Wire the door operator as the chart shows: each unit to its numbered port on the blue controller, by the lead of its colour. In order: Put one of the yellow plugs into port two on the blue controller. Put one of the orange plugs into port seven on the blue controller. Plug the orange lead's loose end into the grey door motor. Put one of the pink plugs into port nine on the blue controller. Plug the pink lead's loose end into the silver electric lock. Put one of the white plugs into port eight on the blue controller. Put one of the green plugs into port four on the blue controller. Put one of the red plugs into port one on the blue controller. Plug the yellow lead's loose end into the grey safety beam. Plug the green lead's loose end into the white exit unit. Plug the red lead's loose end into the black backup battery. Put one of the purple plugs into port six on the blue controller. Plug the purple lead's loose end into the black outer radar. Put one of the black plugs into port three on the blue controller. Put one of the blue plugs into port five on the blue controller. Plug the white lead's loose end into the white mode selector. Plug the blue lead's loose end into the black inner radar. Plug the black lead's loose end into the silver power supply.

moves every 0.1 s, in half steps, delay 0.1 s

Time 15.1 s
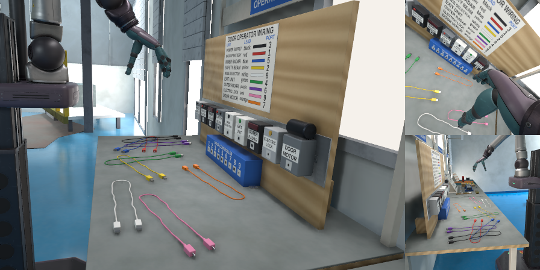C512 R456500486500600500595500530096t515488623i521606624m504606625r487607622l472604602e367403515

hold
R497504499
R497516499e500516500
R498532501e500534500
R500550500e502548499
R500562500e504554495
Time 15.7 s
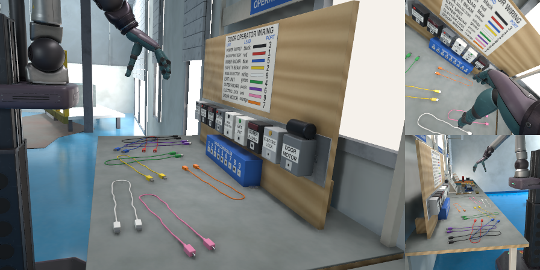C512 R455504486500600500595500530096t515488623i521606624m504606625r487607622l472604602e367407515

R499562498e504554495
R497558499e501554497
R498554501e500554500
R498552501e498554501
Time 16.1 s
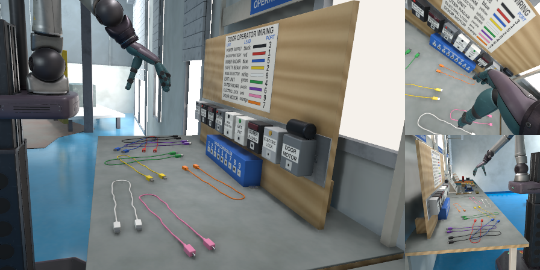C512 R456514486500600500595500530096t515488623i521606624m504606625r487607622l472604602e368416514

R500554500e500554500
R499552498e500554500
R499552498e500554500
R498544501e496554505
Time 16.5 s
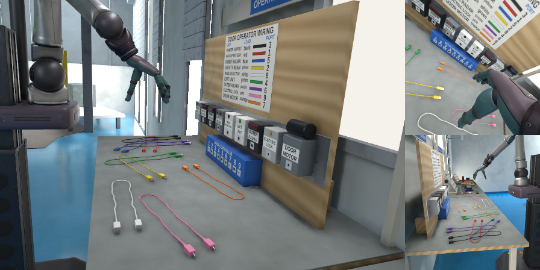C512 R456523486500600500595500530096t515488623i521606624m504606625r487607622l472604602e368425514

R498530501e495544507
hold
hold
hold
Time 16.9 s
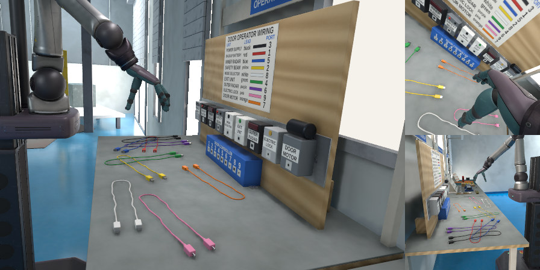C512 R456528486500600500595500530096t515488623i521606624m504606625r487607622l472604602e367430515

hold
Rm500499500
Ri498500500m500485500r500492501l500499501
Ri496500500m500453485r500462496l502480507
Ri495500500m501445465r502437471l505448498
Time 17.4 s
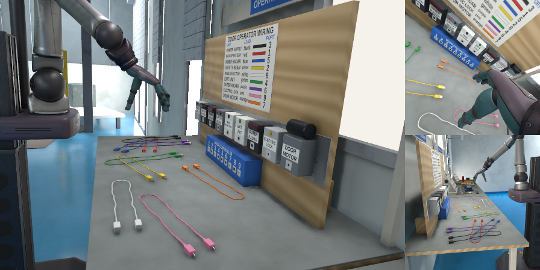C512 R456528486500600500595500530096t515488623i520606624m504596625r487601622l472603603e367430515

Rm502460454r502448450l507438471
Ri498500500m502483465r502475452l505460452
Rr501496474l502488464
Rl500501483
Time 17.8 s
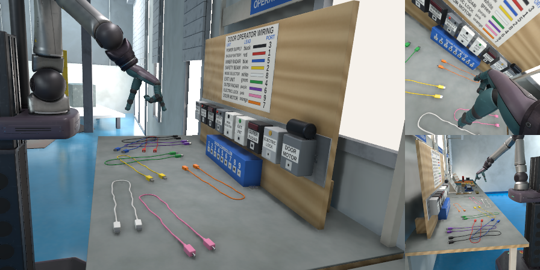C512 R456528486500600500595500530072t515488623i516605624m506544577r490540571l479537569e367430515

hold
Rr500500499 B500497500
Rl500500499 B501489500
B502477500
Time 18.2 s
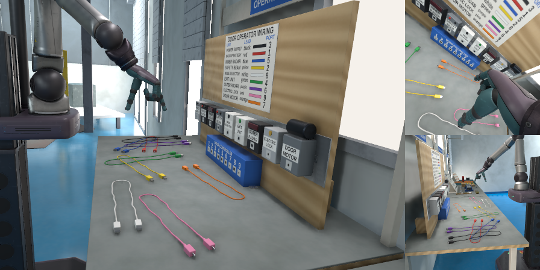C512 R456528486500600500595500530072t515488623i515606624m506543575r490540567l478539560e368430514

B504464500
B505454500
B505445501
B506439501
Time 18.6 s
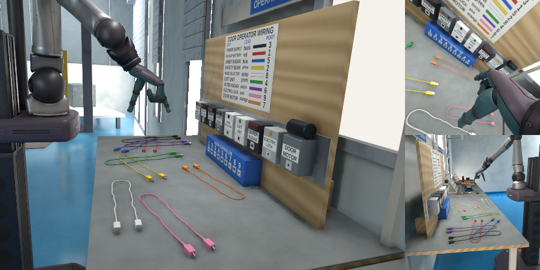C512 R462528471500600500595500530072t515488623i515606624m506543575r490540567l478539560e375430497

B506436501
B506435500
B506436500
B506440500
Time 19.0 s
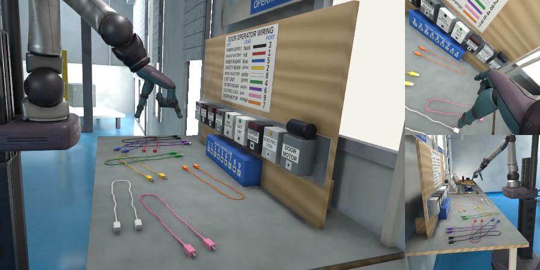C512 R473528446500600500595500530072t515488623i515606624m506543575r490540567l478539560e386430471

B505446500
B504454500
B503464501
B502476501
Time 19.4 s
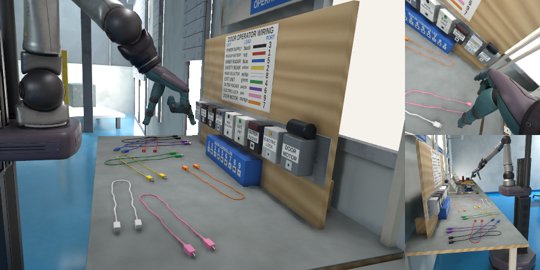C512 R482528425500600500595500530072t515488623i515606624m506543575r490540567l478539560e394430453

B501488500
hold
hold
hold
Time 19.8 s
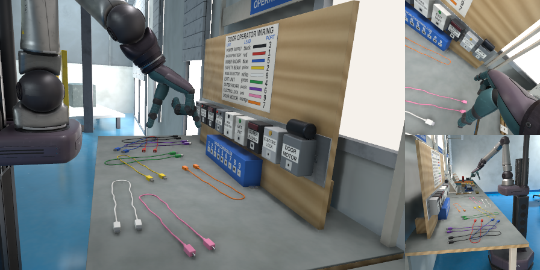C512 R483528421500600500595500530072t515488623i515606624m506543575r490540567l478539560e395430450

hold
hold
hold
hold
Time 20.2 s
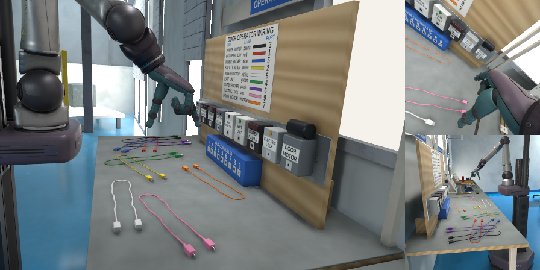C512 R483528421500600500595500530072t515488623i515606624m506543575r490540567l478539560e395430450

R495512528497498499500t500508502i500493502
R492526559492496498500t500512501i500489501
R483544597483492494500t500512501i500487501
R475554621476490490500t500511500i500488500
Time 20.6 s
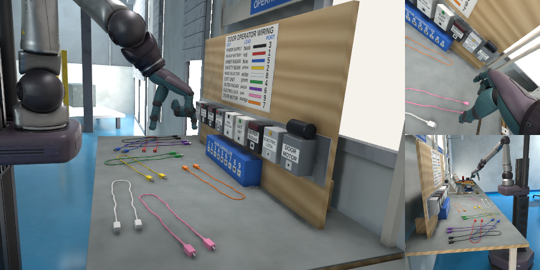C512 R483531429501600496595500532054t515499625i515594625m506543575r490540567l478539560e393430452

R468562636470486487500t500511500i500488500
R465562636468486488500t500511500i500488500
R472548602475488491500t500511500i500488500
R480528563484492493500t500510500i500488500
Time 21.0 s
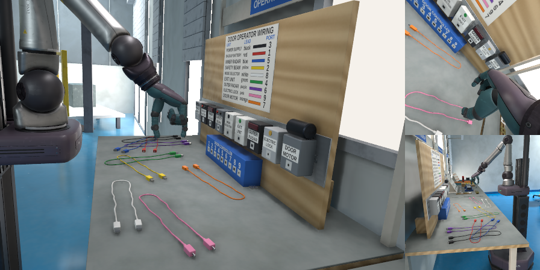C512 R478541450508598480592500539034t515512625i515579625m506543575r490540567l478539560e387429458

R490514531493496495500t500509500i500490500
R495508519496498497500t500509500i500495500
R495508516497498499500t500501499i500496499
R495508516496498497500t501513497i502483496m500500498r500501498l501500498
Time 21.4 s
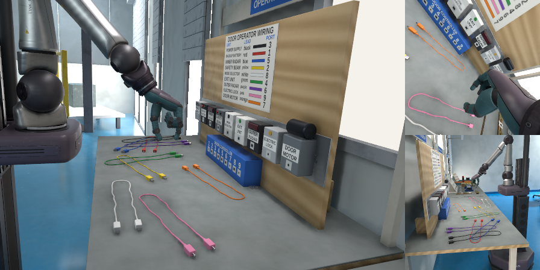C512 R477543454511596476591500541019t515522624i516569625m506543575r490540567l478539560e387429458

R495508516496498497500t500503499i500497499m500501500r500500499l501500499
R495508516496498497500t501514497i501489497m500501498r500501498l501500498
R495508516496498497500t499497501i498509502m500500501r500500501l500500501
R494508517496498500500
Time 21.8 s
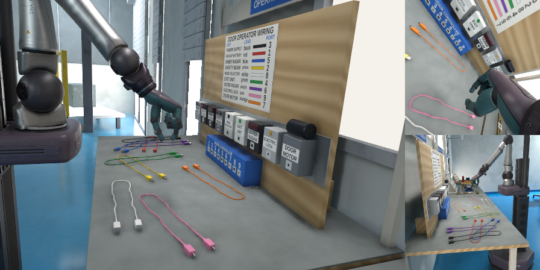C512 R476545457512596474591500542005t516532622i516560623m506544573r490540565l479539559e387429458

R493510516496498500500
R493510516496498500500
R495508516496498497500e506500485
R496506518e506500485
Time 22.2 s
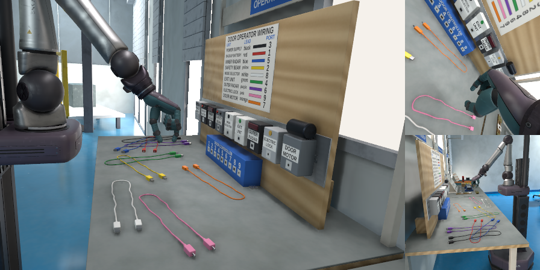C512 R475547460513595472590501543016t515525624i515568625m506543574r490540566l479539560e388429458

R496506518497498495500e505500484
R495506521497498495500e506500485
R493516545492494493500e525502475
R484538582483490489500e578508448
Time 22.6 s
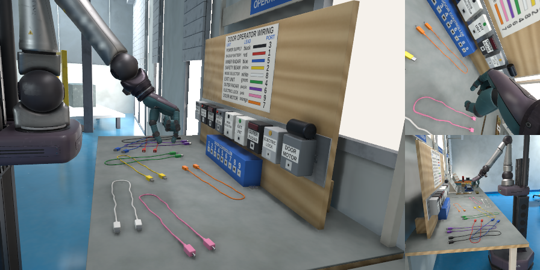C512 R475548463515594469590500544016t515525624i515568625m506543574r490540566l479539560e389430455

R474556615474486487500e646524429
R467566626471486484500e702550443
R464566625471486484500e731576491
R463568623471486484500
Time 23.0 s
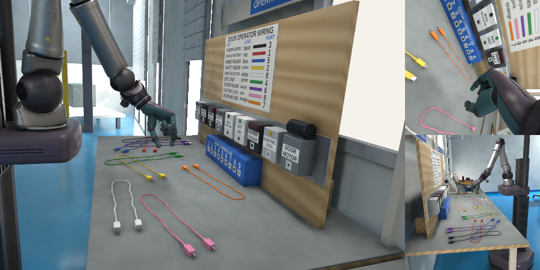C512 R471557482525587458586500550016t515525624i515568625m506543574r490540566l479539560e417436445

R465568622471486481500
R466572624471486480500
R465574622471486480500e627630684
R466574608474488482500e585624675
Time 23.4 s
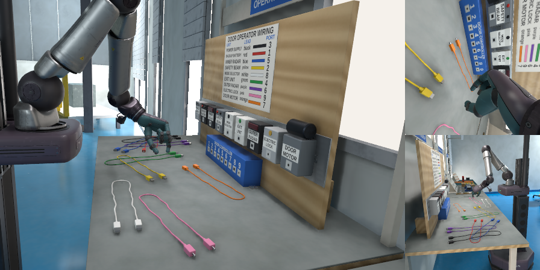C512 R466569503537576447582500557016t515525624i515568625m506543574r490540566l479539560e448455467

R472568586481490486500e551608646
R482548554488492491500
hold
R497508506
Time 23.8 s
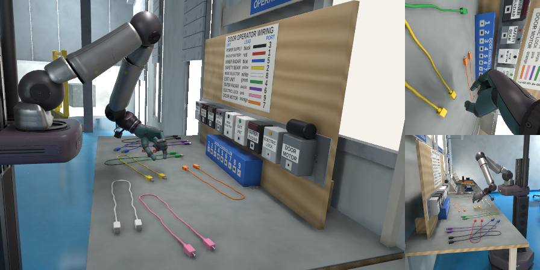C512 R463578514544568442579501561016t515525624i515568625m506543574r490540566l479539560e454469486

hold
hold
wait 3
R498496496
hold
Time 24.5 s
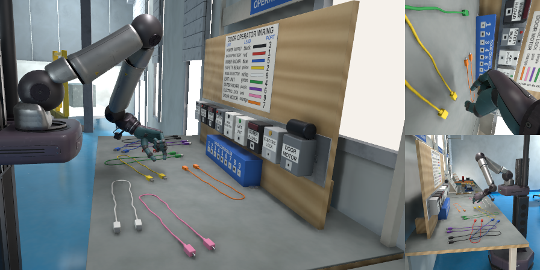C512 R463578514545568442579500561016t515525624i515568625m506543574r490540566l479539560e454469487

hold
hold
R506528485500502500500
R514554476500504500500
R518572470
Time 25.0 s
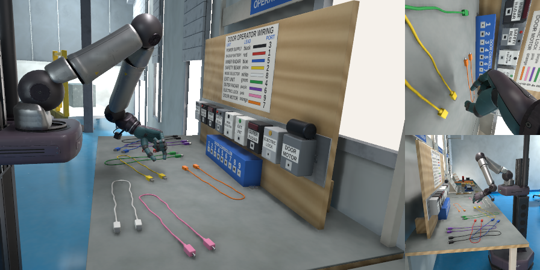C512 R463580513544568442579501561016t515525624i515568625m506543574r490540566l479539560e456472487

R516566475e531562510
R508552482502502499500e524552510
R503538489
hold
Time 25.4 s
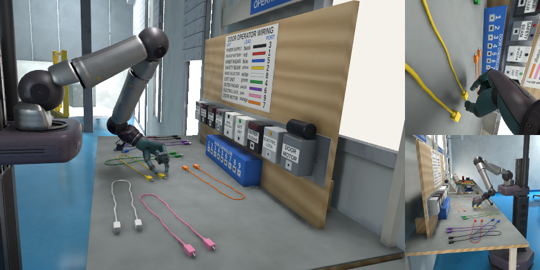C512 R466590510543568441580500559016t515525624i515568625m506543574r490540566l479539560e460481489

hold
R499502498
hold
hold
Rt500504500i500495500
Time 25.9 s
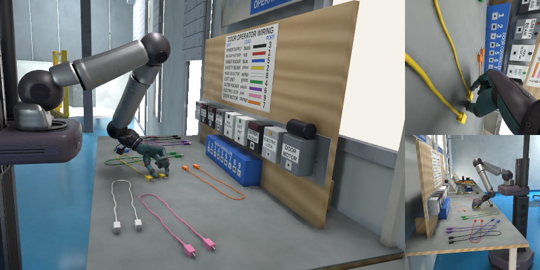C512 R466593509543568441581500559016t515525624i515568625m506543574r490540566l479539560e460482490

hold
Ri500495500
Rt501503500i501495500
Rt500503500i500495500
